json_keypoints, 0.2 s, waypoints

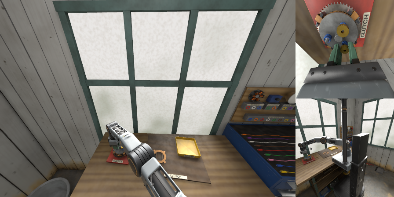R 534 431 97, 0 1 -100, -100 -3 0, 22. Base. Camera 32 170 771, 89 3 -46, 4 -100 0
{"arm": {"points": [533.5, 430.0, 217.0, 555.0, 431.5, 97.1, 512.5, 430.2, 97.0]}, "base": [0.0, 0.0, 0.000]}

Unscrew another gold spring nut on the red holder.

{"arm": {"points": [532.9, 429.7, 218.7, 542.5, 436.1, 98.8, 525.0, 425.7, 98.6]}, "base": [0.1, 0.0, 0.000]}
